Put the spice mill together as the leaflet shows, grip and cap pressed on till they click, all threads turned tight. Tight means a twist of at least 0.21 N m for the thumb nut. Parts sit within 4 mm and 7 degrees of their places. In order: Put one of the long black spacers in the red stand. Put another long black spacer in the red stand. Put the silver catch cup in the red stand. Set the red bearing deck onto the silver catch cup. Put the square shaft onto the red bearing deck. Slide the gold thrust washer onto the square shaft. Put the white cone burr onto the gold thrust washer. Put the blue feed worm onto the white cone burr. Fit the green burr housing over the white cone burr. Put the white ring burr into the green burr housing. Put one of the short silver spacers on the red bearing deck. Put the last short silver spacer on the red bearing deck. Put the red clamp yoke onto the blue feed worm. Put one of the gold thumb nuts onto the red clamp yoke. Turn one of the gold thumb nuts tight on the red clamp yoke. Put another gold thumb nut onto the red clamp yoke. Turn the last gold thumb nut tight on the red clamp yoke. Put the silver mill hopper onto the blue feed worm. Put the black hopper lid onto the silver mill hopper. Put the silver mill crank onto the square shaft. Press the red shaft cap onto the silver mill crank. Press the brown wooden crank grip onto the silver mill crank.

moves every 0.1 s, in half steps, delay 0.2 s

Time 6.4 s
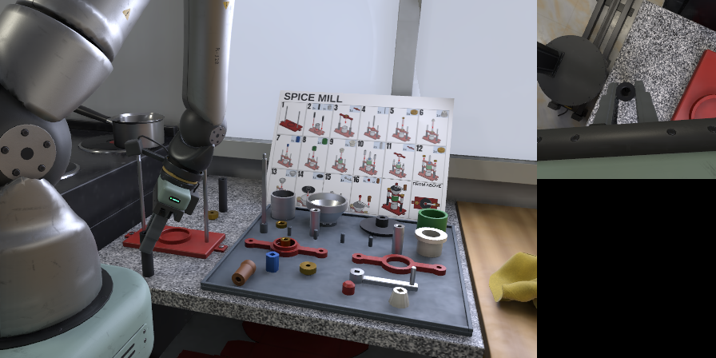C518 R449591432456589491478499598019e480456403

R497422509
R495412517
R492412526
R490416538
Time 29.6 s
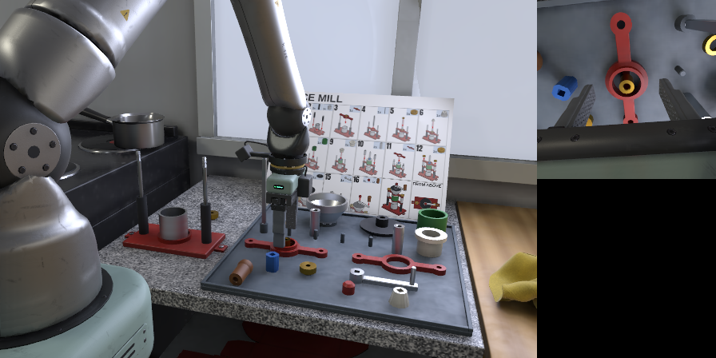C518 R510596453500600500529500596078e482462410

R500514500e503508506
Re500502502
hold
hold
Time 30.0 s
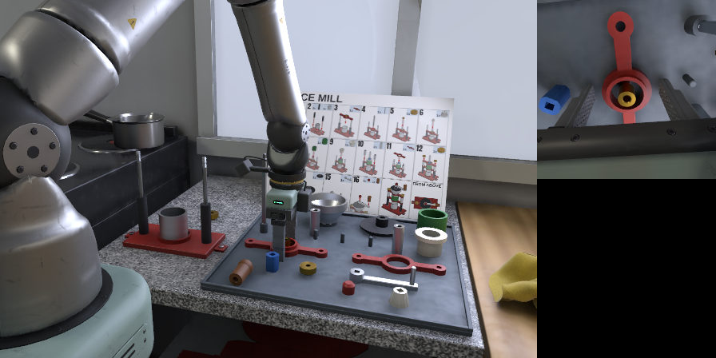C518 R510602453500600500529500596078e484467413

R500500500500500500460
R500500500500500500460
R500500500500500500460
R500500500500500500490
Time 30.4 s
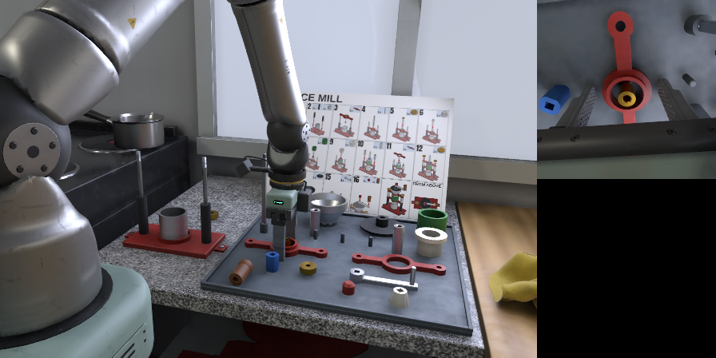C518 R510602453500600500529500596060e484467413

R500498500500500500490
R500484500500500500490
R500464500
R500438500
R500416500
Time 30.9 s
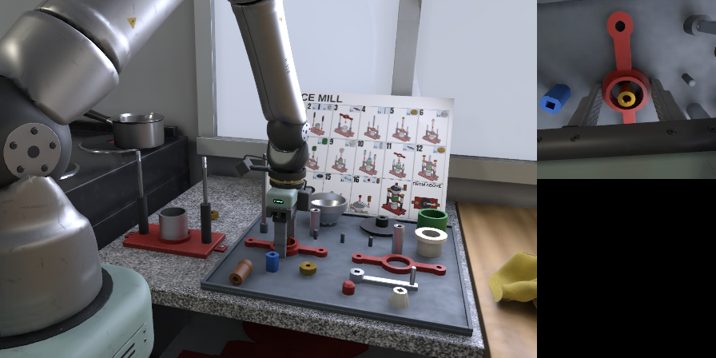C518 R510600453500600500529500596057e483464411

R498404500
R496402501
R485402504
R471406507e461456456
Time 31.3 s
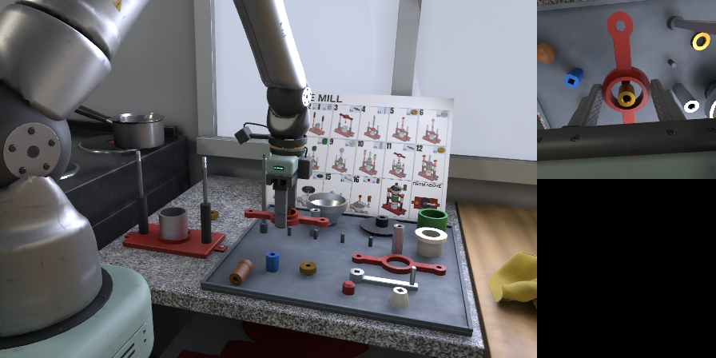C518 R510584453500600500529500596057e478456405

R453414511e457460460
R439426514e452466467
R424442518e454472475
R414456520
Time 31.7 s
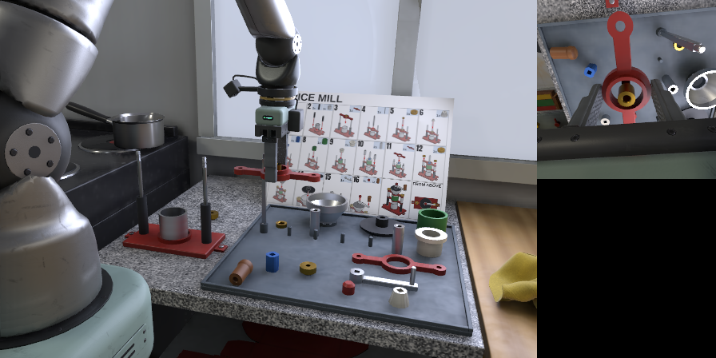C518 R504563455500600500529500596057e469446395

R408470521
R402480521
R402484521
R404488521
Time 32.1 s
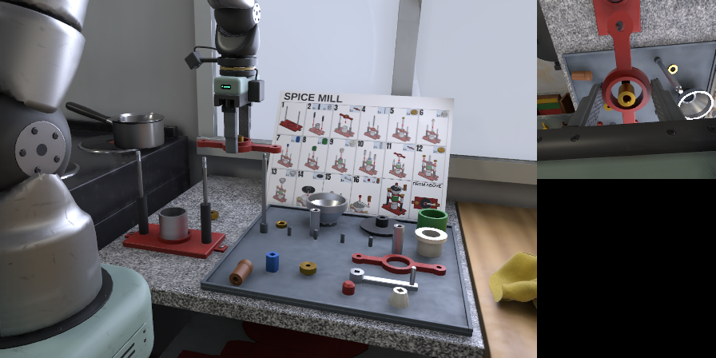C518 R485553459500600500529500596057e459441391

R404492521
R410498520
R439516514
R471532507
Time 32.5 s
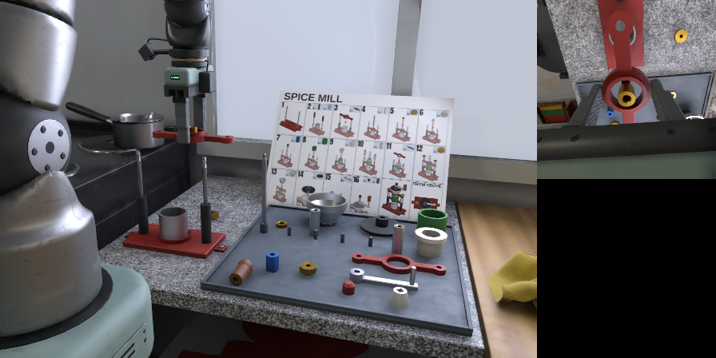C518 R464550464500600500529500596057e451439391

R490524502
hold
hold
hold
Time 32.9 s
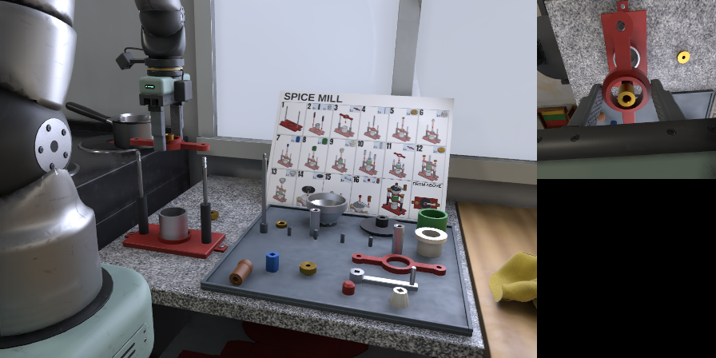C518 R455554465500600500529500596057e449440394

R502508502
R502518500
R502518500500502500500
R500516500
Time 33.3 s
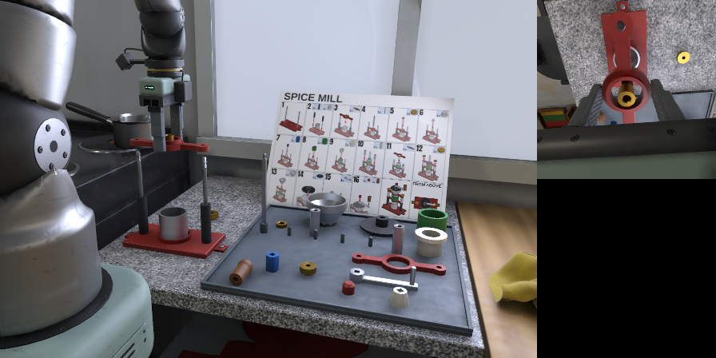C518 R455555465500600500529500596057e449441394

R500524500
R500540500
R500558500
R498568500
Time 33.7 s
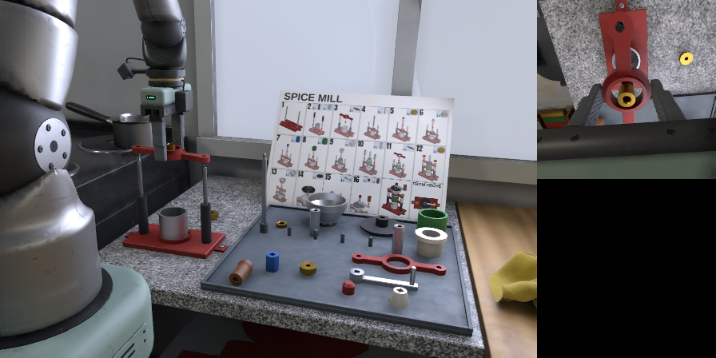C518 R455561465500600500530500596057e450443399

R498568502
R498562500e514528538
R498546500
R498528500
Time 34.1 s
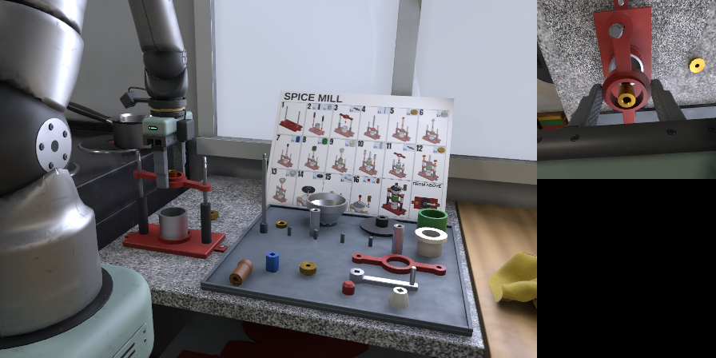C518 R455574465500600500530500596057e451448406

hold
R500502500
hold
hold
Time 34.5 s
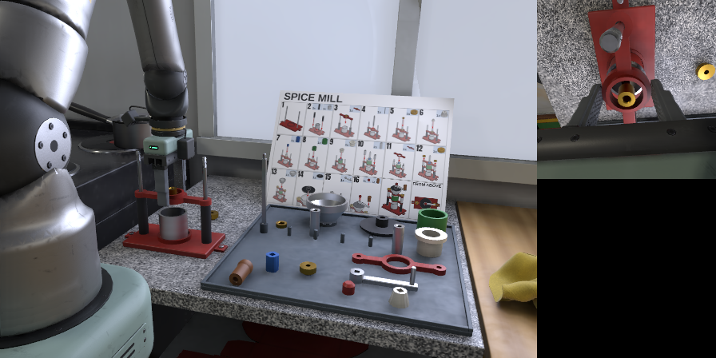C518 R455581465500600500529500596057e452451410

R500500500500500502516
hold
R500500500500500500500
hold
R500492500
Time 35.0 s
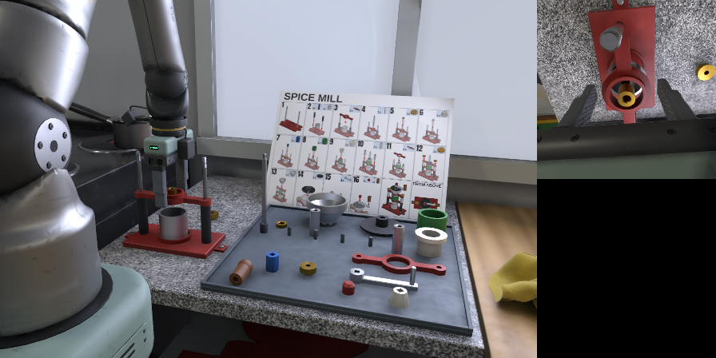C518 R455581465499600500529500596073e453451410

R500474500
R502448502
R507424503
R521410505
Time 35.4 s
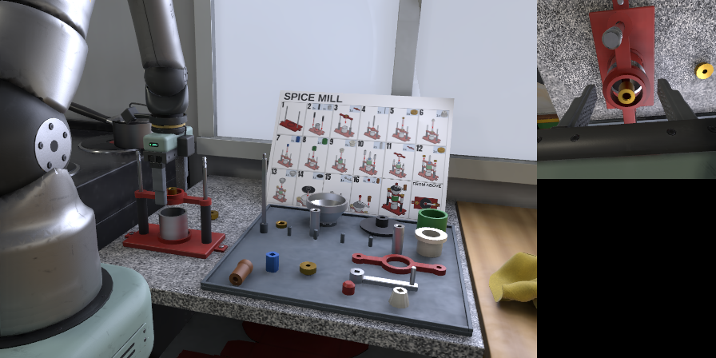C518 R455578465500600500529500596073e452450408

R542410508
R563424512
R582446518
R594466520
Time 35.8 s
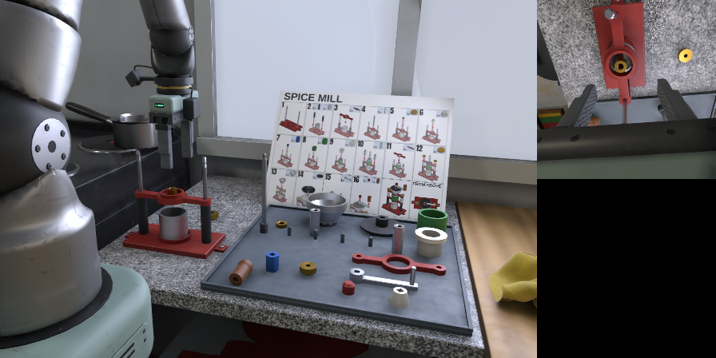C518 R460560467500600501529499596073e452443398

R600484521
R603492522
R603496522
R586502517
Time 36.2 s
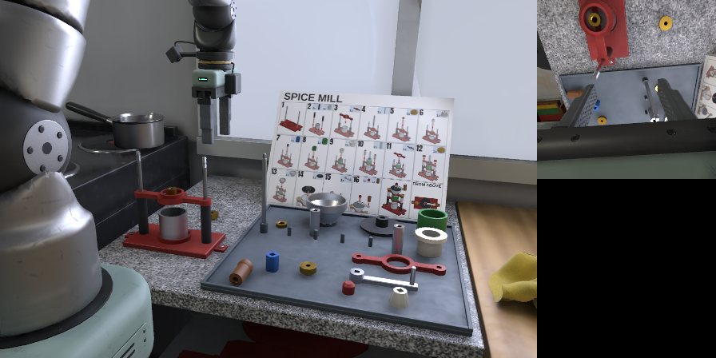C518 R480551471499600500529500596073e458444398

R558512511
R533514507
R513508504
hold
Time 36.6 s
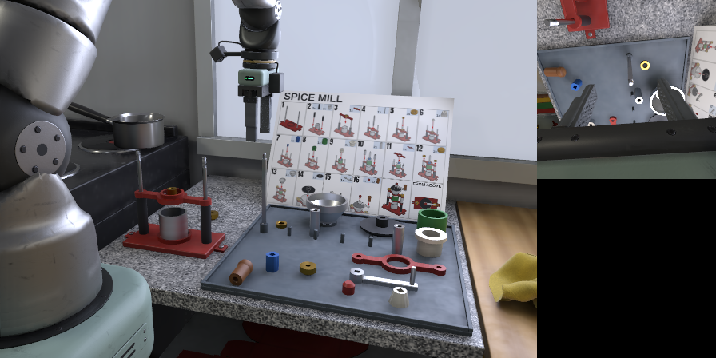C518 R498552475499600500529500596073e467449403

hold
R500500500
R500510500500500500463
R500526500
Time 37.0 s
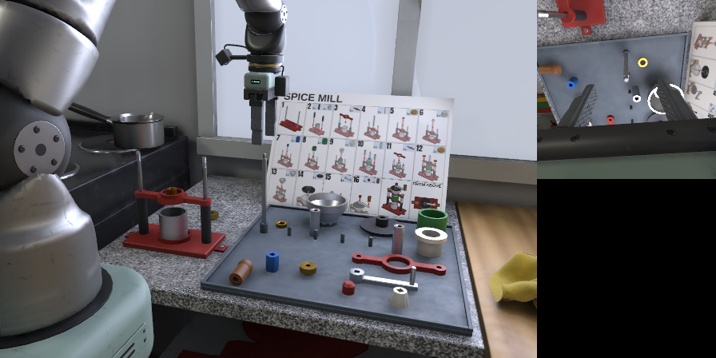C518 R500553475500600500529500596073e467450403

R500546500e514514512
R500562500500500498500e517520518
R500562500e514522522
R500550500e509518519
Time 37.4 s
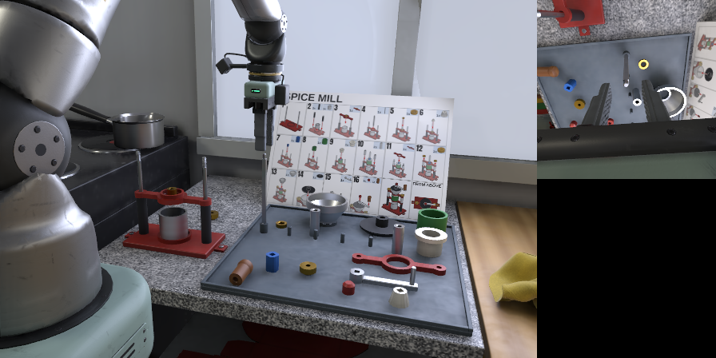C518 R500558475500600500529500596036e469452405

R500532498
hold
R500502500
hold
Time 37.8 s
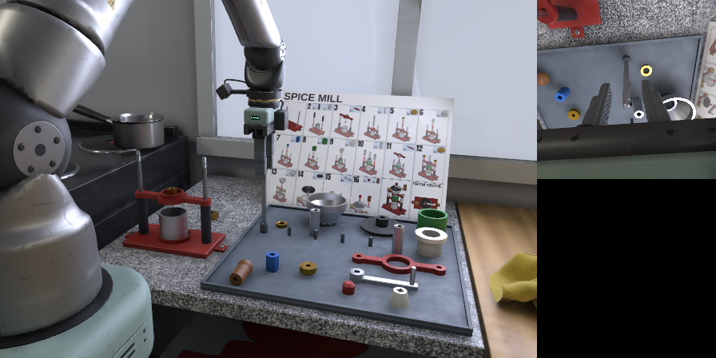C518 R500569475500600500529500596036e471456409

hold
R500500500500500500464
hold
hold
